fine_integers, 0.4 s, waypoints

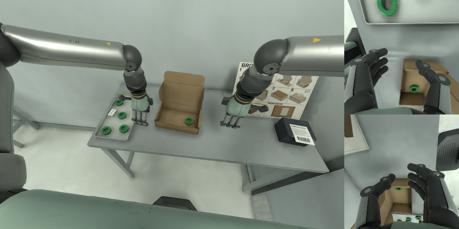R 503 -195 157, 14 -1 -99, -98 12 -14, 27, tips 0 -23 145, 23 22 146, 0 21 146, -23 21 147. L 515 191 101, 1 1 -100, 99 -11 1, 63, tips 0 41 145, 23 -39 147, 0 -39 147, -23 -39 147. Base. Camera 131 9 619, 62 7 -78, 12 -99 0
50347,-19473,15658,-20126,22779,-1603,2670,0,-2303,14458,2303,2154,14641,0,2136,14607,-2303,2143,14668,51534,19082,10069,-23357,-21001,-147,6275,0,4102,14475,2303,-3886,14684,0,-3943,14677,-2303,-3922,14656,0,0,0

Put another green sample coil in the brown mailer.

50337,-19343,15680,-20135,22787,-1637,2728,0,-2347,14470,2303,2189,14651,0,2171,14616,-2303,2186,14642,48192,31322,7502,-23295,-20972,-113,6286,0,4093,14473,2303,-3931,14699,0,-3957,14675,-2303,-3944,14653,-4,-9,4
